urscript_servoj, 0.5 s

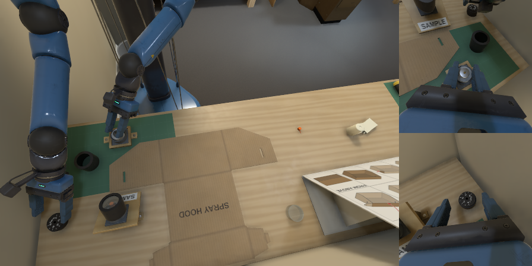R joints 13 10 69 -27 -31 -145, 628 -391 60, 68 -39 -61, -50 -87 0, 74. L joints -51 2 81 -9 -32 -168, 428 -184 64, 55 -55 -63, -70 -71 0, 32. Torso joints 831. Base. Camera 732 -11 649, -34 16 -93, 31 95 5
servoj([0.2194, 0.1787, 1.1972, -0.4745, -0.5402, -2.5384]) # right
rq_move(54) # right
servoj([-0.8900, 0.0288, 1.4065, -0.1633, -0.5524, -2.9336]) # left
rq_move(167) # left
set_torso([0.831])
set_base([0.000, 0.000, 0.0000])

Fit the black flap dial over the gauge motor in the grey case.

servoj([0.2434, 0.2988, 0.9209, -0.6215, -0.3826, -2.3839]) # right
servoj([-0.7493, -0.1382, 1.7392, 0.0181, -0.8498, -2.7124]) # left
